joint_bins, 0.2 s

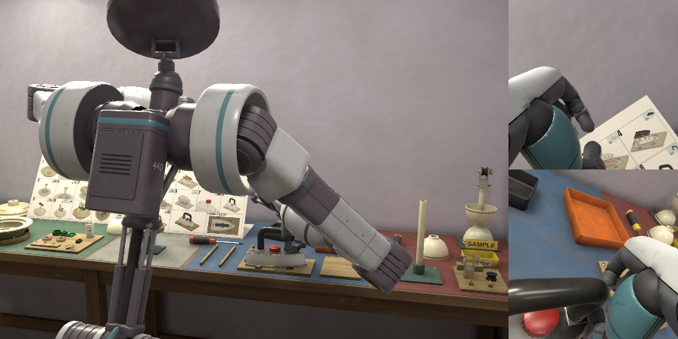R joints 52 37 -52 118 12 -102 81, 636 -158 60, 0 -1 -100, 87 -50 0, 0, tips 24 47 134, 27 71 135, 9 54 82. L joints 117 54 -101 106 37 -56 74, 849 247 343, 36 2 -93, -93 -4 -37, 5, tips 25 -40 134, 26 -77 136, 9 -54 92. Torso joints 507. Base. Camera -988 -625 677, 92 35 -20, 36 -93 0

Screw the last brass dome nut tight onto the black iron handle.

128 127 128 127 128 128 128 0 128 128 128 128 128 128 128 128 128 128 128 128 127 128 129 128 11 128 128 128 128 128 128 128 128 128 128 128 128 128
